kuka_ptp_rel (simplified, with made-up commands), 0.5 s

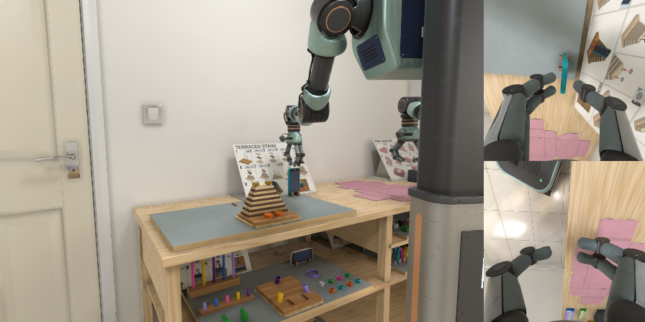R joints 4 -2 111 -2 -115 -31, 422 -230 192, 0 0 -100, 87 50 0, 35, tips 0 -26 130, 12 26 131, -12 25 131. L joints 38 -4 60 -3 -97 -152, 611 205 179, 1 0 -100, 90 44 1, 26, tips 0 22 146, 12 -21 147, -12 -21 146. Torso joints 870. Base. Camera -700 537 326, 99 -7 -10, -7 -100 -2

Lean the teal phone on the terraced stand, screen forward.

R: GRIP(34.6)
L: PTP_REL {A1 0.45, A2 0.09, A3 -4.66, A4 0.11, A5 4.12, A6 -0.59}
L: GRIP(26.0)
